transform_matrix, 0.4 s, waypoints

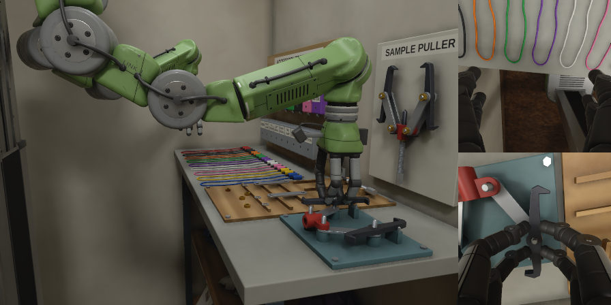R 552 -266 47, -1 4 -100, 21 98 4, 9, tips 18 -12 146, 18 13 146, -18 14 146, -18 -12 146. L 393 355 119, 0 0 -100, 0 -100 0, 126, tips 18 74 147, 18 -74 147, -18 -74 147, -18 74 147. Base. Camera 153 -828 259, 30 94 -18, 95 -31 -1
right matrix: -0.977 0.213 -0.006 0.552 0.212 0.976 0.038 -0.266 0.014 0.036 -0.999 0.047; gripper: 0.009; thumb: 0.018 -0.012 0.146; index: 0.018 0.013 0.146; middle: -0.018 0.014 0.146; ring: -0.018 -0.012 0.146
left matrix: 1.000 0.000 -0.002 0.393 0.000 -1.000 0.001 0.355 -0.002 -0.001 -1.000 0.119; gripper: 0.126; thumb: 0.018 0.074 0.147; index: 0.018 -0.074 0.147; middle: -0.018 -0.074 0.147; ring: -0.018 0.074 0.147
base: 0.000 0.000 0.000

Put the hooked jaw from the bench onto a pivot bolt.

right matrix: -0.977 0.213 -0.005 0.552 0.212 0.977 0.037 -0.266 0.013 0.035 -0.999 0.040; gripper: 0.000; thumb: 0.018 0.003 0.139; index: 0.018 -0.009 0.136; middle: -0.018 -0.007 0.136; ring: -0.018 0.010 0.135
